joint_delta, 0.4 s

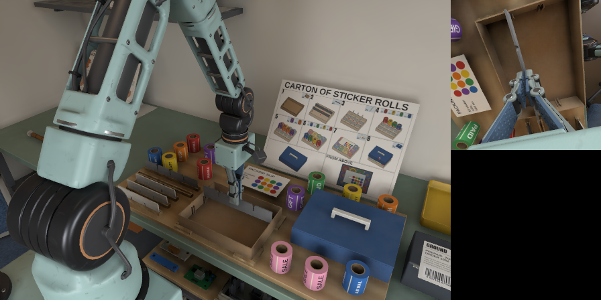R joints -9 35 -4 116 5 30 90, 462 38 86, -1 0 -100, -100 -3 1, 2. Torso joints 381. Base. Camera -111 -341 664, 69 49 -53, 57 -82 -3

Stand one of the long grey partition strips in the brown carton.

R503534503498505467496498 B500500500
